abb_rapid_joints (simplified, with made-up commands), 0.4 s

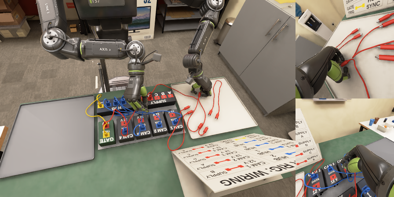R joints 64 -1 -80 78 14 -88 131, 581 96 147, 40 38 -83, 70 -71 1, 0, tips 10 45 122, 21 50 125, 6 44 68, -10 42 60, -21 40 54. L joints 57 63 -90 96 30 -71 111, 465 430 3, 1 0 -100, -55 -83 -1, 13, tips 17 -27 106, 17 -67 107, 6 -44 75, -10 -40 67, -21 -39 60. Torso joints 430. Base. Camera 848 23 625, -54 16 -82, 21 98 5
T_ROB_R: MoveAbsJ [64.3,-0.8,-80.4,77.5,14.3,-88.0,131.4], v10, fine, tool0;
T_ROB_R: g_MoveTo 0.0;
T_ROB_R: Set_thumb [10.0,45.4,122.0];
T_ROB_R: Set_index [20.7,49.6,124.8];
T_ROB_R: Set_middle [6.0,44.2,68.1];
T_ROB_R: Set_ring [-9.9,41.6,60.3];
T_ROB_R: Set_little [-21.3,40.3,54.5];
T_ROB_L: MoveAbsJ [57.0,62.7,-90.1,95.9,30.4,-71.1,110.7], v10, fine, tool0;
T_ROB_L: g_MoveTo 13.1;
T_ROB_L: Set_thumb [17.2,-27.1,106.3];
T_ROB_L: Set_index [17.3,-66.7,107.5];
T_ROB_L: Set_middle [6.1,-43.6,74.7];
T_ROB_L: Set_ring [-9.7,-40.4,66.5];
T_ROB_L: Set_little [-20.8,-39.1,59.7];
Set_torso [429.9];
Set_base [0.0,0.0,0.0];

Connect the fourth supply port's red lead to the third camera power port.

T_ROB_R: MoveAbsJ [64.3,-0.8,-80.5,77.3,14.2,-87.8,131.4], v10, fine, tool0;
T_ROB_R: Set_thumb [11.0,44.4,122.0];
T_ROB_R: Set_index [20.6,49.2,124.7];
T_ROB_R: Set_middle [6.0,44.2,67.5];
T_ROB_R: Set_ring [-10.0,41.6,60.5];
T_ROB_R: Set_little [-20.9,40.4,54.5];
T_ROB_L: MoveAbsJ [57.7,62.1,-92.0,94.7,30.5,-70.0,111.5], v20, fine, tool0;
T_ROB_L: g_MoveTo 13.3;
T_ROB_L: Set_thumb [17.4,-27.3,106.1];
T_ROB_L: Set_index [17.7,-66.7,107.2];
T_ROB_L: Set_middle [6.1,-43.6,74.9];
T_ROB_L: Set_ring [-9.8,-40.4,66.7];
T_ROB_L: Set_little [-20.6,-39.1,59.7];
Set_base [0.1,-0.1,0.0];
